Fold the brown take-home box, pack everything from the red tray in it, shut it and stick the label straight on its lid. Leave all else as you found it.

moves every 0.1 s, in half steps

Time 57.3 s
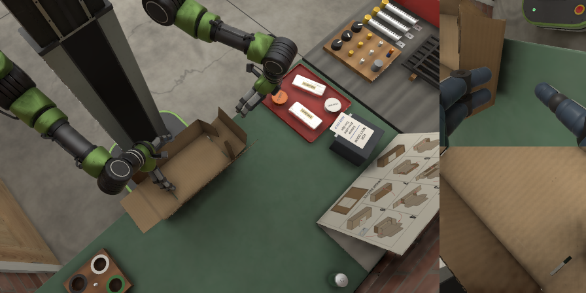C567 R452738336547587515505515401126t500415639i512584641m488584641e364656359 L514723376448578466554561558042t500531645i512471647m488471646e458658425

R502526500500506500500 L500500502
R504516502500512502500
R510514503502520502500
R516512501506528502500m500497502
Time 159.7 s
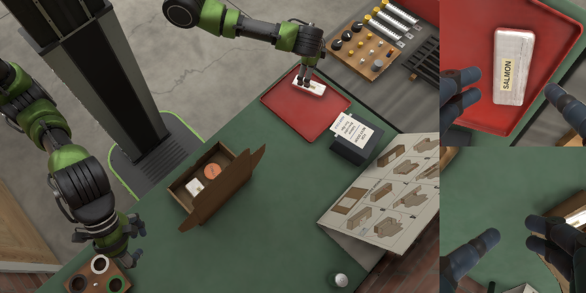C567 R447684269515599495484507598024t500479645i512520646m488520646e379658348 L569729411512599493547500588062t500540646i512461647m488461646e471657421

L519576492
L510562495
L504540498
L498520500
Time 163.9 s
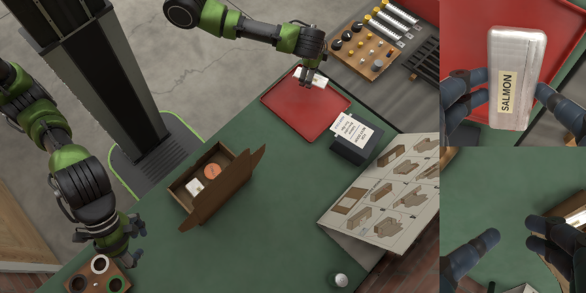C567 R448684269515599495484507598024t500479645i512520646m488520646e379658348 L567724406512599493550500587041t500528645i512470647m488471646e470657421

L407436410500512500500
L392448397500514500500
L381468390500518500500
L375482385500520502500
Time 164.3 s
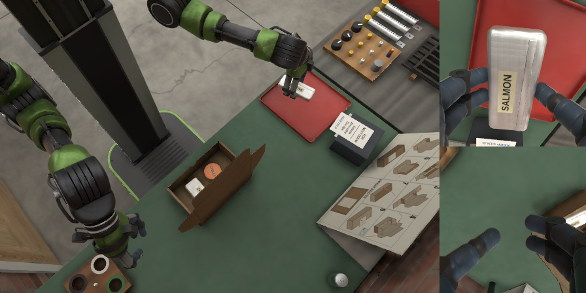C567 R447684269515599495484507598024t500479645i512520646m488520646e379658348 L551715389512599493556499583041t500528645i512470647m488471646e460658423

L373490385498522502500
L371492383498522502500
L373496381498520502500
L376498377498516502500
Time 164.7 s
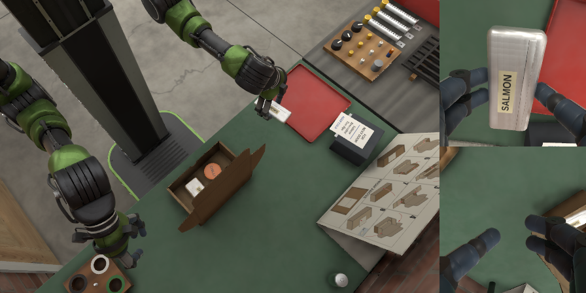C567 R447684269515599495484507598024t500479645i512520646m488520646e379658348 L531714370511599491566499575041t500528645i512470647m488471646e456658427

L378500374498512502500
L380502372498508502500
L382502370498506502500
L382504372498504500500
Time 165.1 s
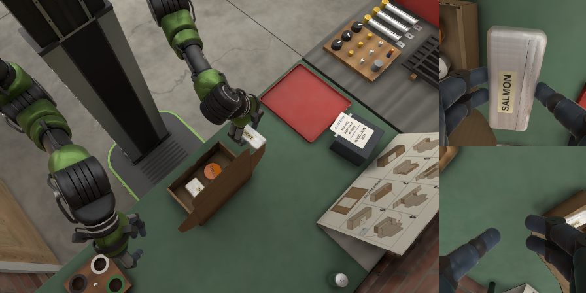C567 R447684269515599495484507598024t500479645i512520646m488520646e379658348 L511714348511599490570499571041t500528645i512470647m488471646e459658421

L380506372494502498500
L378508374491502493500
L378512378487502491500
L383518384487500489500
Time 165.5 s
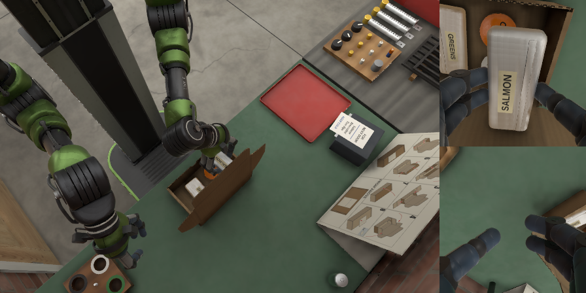C567 R447684269515599495484507598024t500479645i512520646m488520646e379658348 L492715327515598487571499570041t500528645i512470647m488471646e460656408

L402538402494500498500
L424560422503500506500
L454580452509500513500
L478586476511500515500
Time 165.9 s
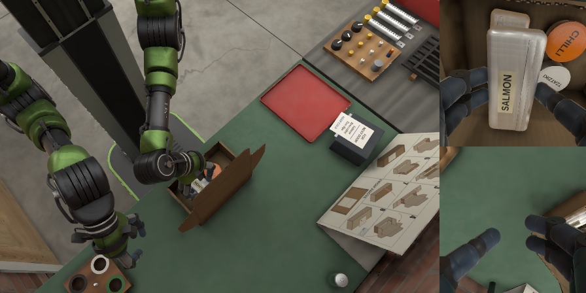C567 R447684269515599495484507598024t500479645i512520646m488520646e379658348 L478724312514598487571499570041t500528645i512470647m488471646e458652392

L493572493
L500550500503500506500
L500526504
L500512504
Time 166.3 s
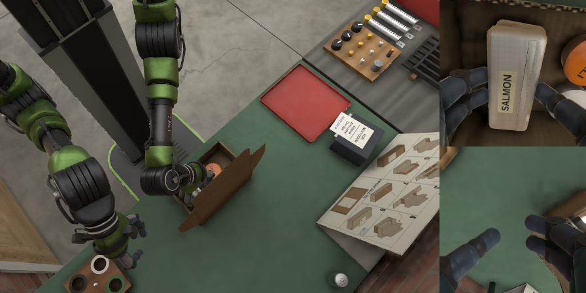C567 R447684269515599495484507598024t500479645i512520646m488520646e379658348 L477735311510599490571500570041t500528645i512470647m488471646e458649385

hold
hold
hold
hold
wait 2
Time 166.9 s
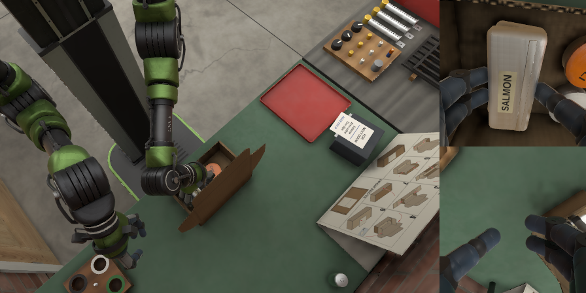C567 R447684269515599495484507598024t500479645i512520646m488520646e379658348 L477735311510599490571500570041t500528645i512471647m488471646e458649385

L502498504
hold
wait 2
Rt500495500i500504500m500505500 L500500502t500489497i500511497m500510497
Rt500492500i500508500m500508500 L500498502t500496499i500504499m500504499
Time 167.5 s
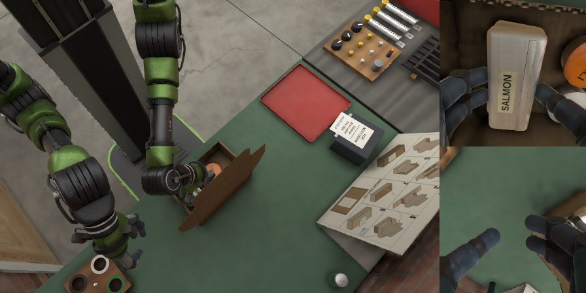C567 R447684269515599495484507598026t500478645i512521646m488521646e379658348 L477735311510599490571500570041t500528645i512470647m488471646e458649385

Lt500501500i500499500m500499500
Lt500502500i500498500m500498500
Lt500503500i500497500m500497500
Lt500503500i500496500m500496500
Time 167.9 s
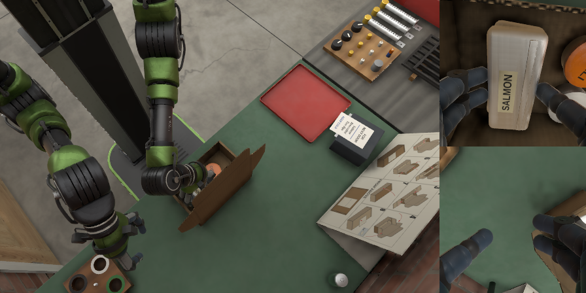C567 R447684269515599495484507598040t500471645i512528646m488528646e379658348 L477735311510599490571500570046t500532645i512468647m488468646e458649385

Lt500510500i500491500m500491500
Li500493500m500493500
hold
Lt500502500
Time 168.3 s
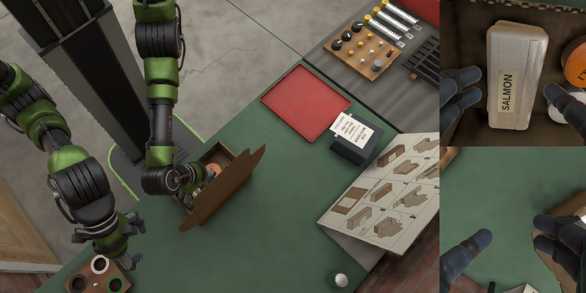C567 R447684269515599495484507598040t500471645i512528646m488528646e379658348 L477735311510599490571500570063t500541645i512461647m488461646e458649385

L500496502
L500484502
L500468504
L502442506498500498500
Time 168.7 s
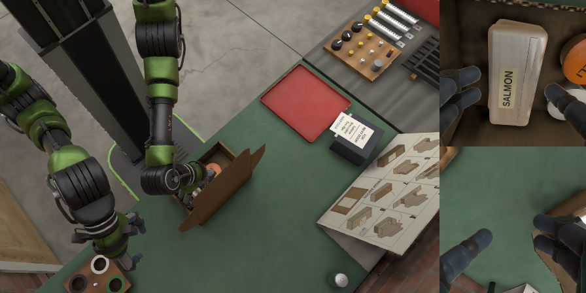C567 R447684269515599495484507598040t500471645i512528646m488528646e379658348 L477733311510599490571500570063t500541645i512461647m488461646e458649386

L503420508496500496500
R503496506 L514412521493500491500
R511492511498496502500 L527414538487500489500
R530480523496486504500 L551436564489500489500
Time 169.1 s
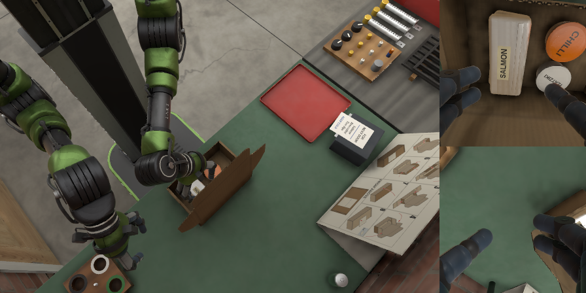C567 R448683269515599495484507598040t500471645i512528646m488528646e379658348 L479720314513598486571500570063t500541645i512460647m488461646e458653395

R553466534495476508500 L571458586
R580450551493466509500 L588476602502500500500
R601440563493458511500 L597484610507500507500
R610444575493456511500 L599482609509508511500
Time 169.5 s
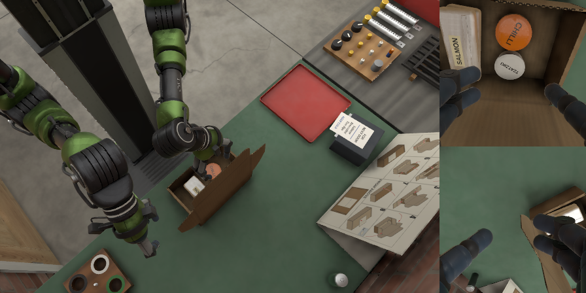C567 R459677276511599494467510594040t500471645i512528646m488528646e384657344 L492714329514598485571501570063t500541645i512460647m488461646e460657410

R610452581495456512500 L600476605507518513500
R601468587497462508500 L601460595501542512500
R587480583500468506500 L601444585491566509500
R565490568502478504500 L597432564480588504500
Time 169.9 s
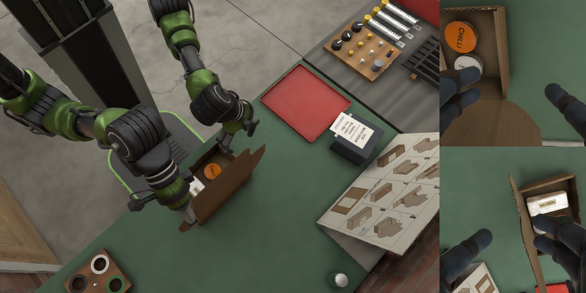C567 R476670290506600493446510583040t500471645i512528646m488528646e393656341 L509709344503599484583507555063t500541645i512460647m488461646e459658423

R542496548502486502500 L589426543472602498500
R520498526 L570430506467608487500
R507500511 L553438470464608479500
R502500502500498498500 L534452447464598473500
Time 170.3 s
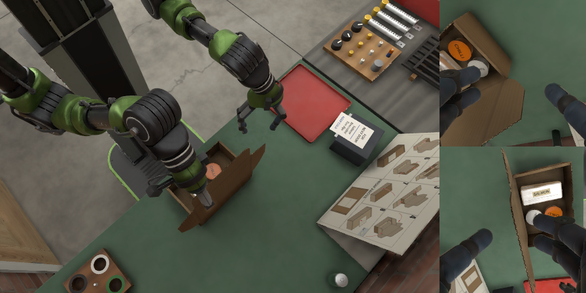C567 R482670296506600494441508580040t500471645i512528646m488528646e397656341 L521697348491595470600509497063t500541645i512460647m488461646e453657430

L523462440466584473500
L512474451474560478500
L507482468481536484500
L501490486491518493500
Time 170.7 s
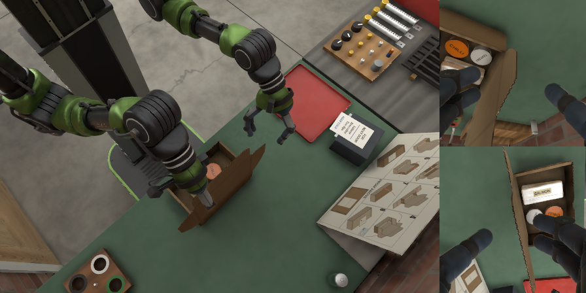C567 R482670296506600494440509580040t500471645i512528646m488528646e396656341 L525692339489591460590492458063t500541645i512460647m488461646e454658429

hold
L496498498498502500500
hold
hold
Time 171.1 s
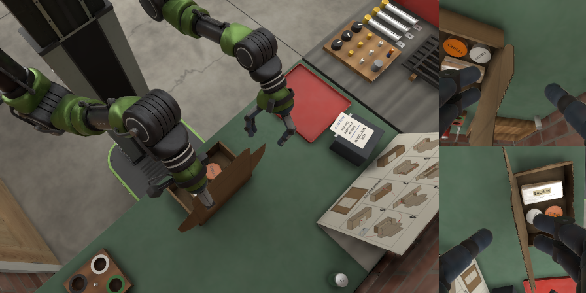C567 R482670296506600494440509580040t500471645i512528646m488528646e396656341 L525692338489590458589491455063t500541645i512460647m488461646e454658429

hold
hold
hold
L496500502
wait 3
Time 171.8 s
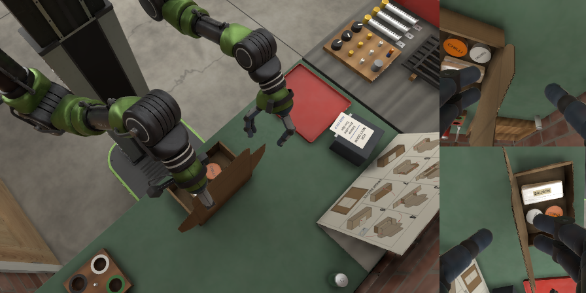C567 R482670296506600494440509580040t500471645i512528646m488528646e396656341 L524692338489590458589491455063t500541645i512460647m488461646e454658429

R498508500t500504500i500496500m500496500 Lt500496500i500504500m500504500
R498520500498500498500t500505500 Lt500488500i500512500m500511500
R498536500496500496500t500505500i500496500m500496500 Lt500496500i500503500m500503500
R498546500495500494500t500505500i500496500m500496500 Lt500498500i500502500m500502500
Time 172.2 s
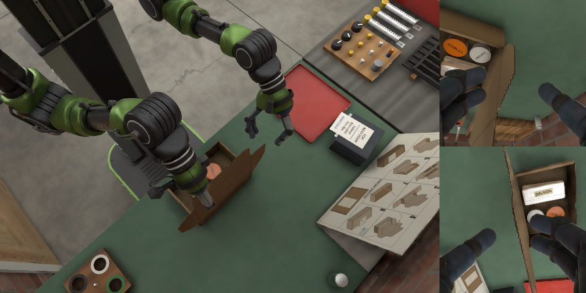C567 R482673295507600493440510580032t500475645i512525646m488524646e395656342 L524692338488590458589491455049t500533645i512467647m488467646e454658429

R498544502494500496500t500505500i500496500m500496500 Lt500496500i500505500m500505500
R498534502494500496500t500505500i500496500m500496500 Li500505500m500505500
Rt500505500i500496500m500496500 Li500505500m500505500
Rt500505500i500496500m500496500 L498498500t500496499i500503499
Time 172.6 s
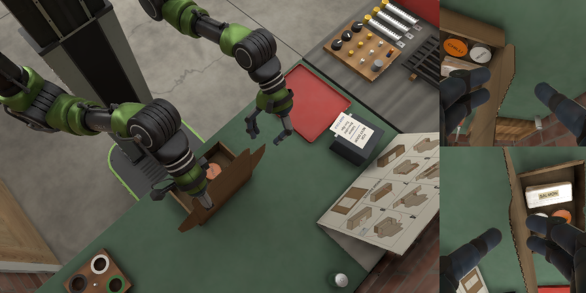C567 R482679295510599490440514579022t500481645i512520646m488520646e391657344 L524692338489590458589491455043t500530645i512471647m488470647e454658429

Rt500505500i500496500m500496500 Lt500491498i500508498m500507499
R498500500t500505500i500496500m500496500 Lt500500501i500501500m500501500
Rt500505500i500496500m500496500 Lt500502501
Rt500505500i500496500m500496500 Li500497501
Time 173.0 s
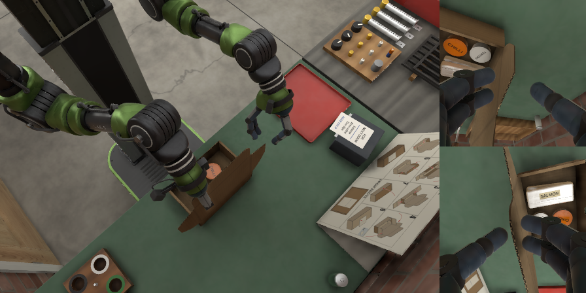C567 R482680295510599490441514579012t500487645i512516646m488516646e391657344 L524692338488590458589491455037t500527645i512474646m488473646e454658429

Rt500505500i500496500m500496500
R496500504498500498500t500505500i500496500m500496500
R493500507493500491500t500505500i500496500m500496500
R487502513485500485500i500496500m500496500
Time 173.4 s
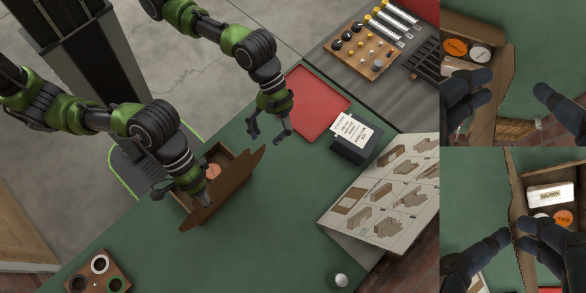C567 R482680296511599489441516579002t500493646i512512646m488512646e389657344 L524692338488590458589491455039t500529645i512473647m488472646e454658429

R480504518474500474500t500500499i500496500m500501500
R474506524465502465500t500499500i500496500m500501500
R472510528457502458500i500496500
R472514528453500456500t500503499i500499499m500498499
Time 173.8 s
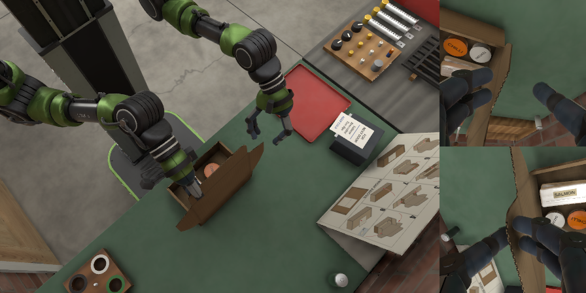C567 R479680298527592472447539575002t500492646i512508647m488512647e374658350 L524692338488590458589491455039t500529645i512473647m488472646e454658429

R474520526452498454500t500510496i500496498m500493498
R474526524452498454500t500515492i500492496m500489496
R476536524454498454500t500515492i500491496m500489496
R480548522454498454500t500515492
